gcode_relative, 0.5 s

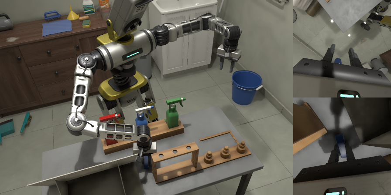R 430 -167 16, 0 0 -100, -58 -82 0, 21. L 369 410 279, 0 0 -100, -94 -33 0, 44. Base. Camera 1077 -529 1101, -64 39 -67, 57 82 -6

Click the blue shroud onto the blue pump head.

T1 G91 G1 X-14.3 Y7.1 Z43.8 A0.0 B-0.1 C-7.0 S16.1
